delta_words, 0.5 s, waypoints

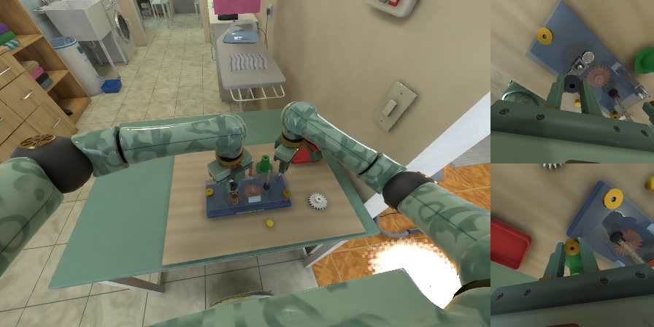R 136 497 387, 0 100 1, -59 1 -80, 24. L -38 470 296, 0 100 -1, 80 1 59, 26. Base. Head -10 51. Camera 601, 0 78 63, 100 0 0

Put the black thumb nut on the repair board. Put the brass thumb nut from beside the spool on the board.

R right 38 down 32 away 13 cw 55 close 24 L left 3 down 32 near 80 cw 54 close 26 B500500500 E500500
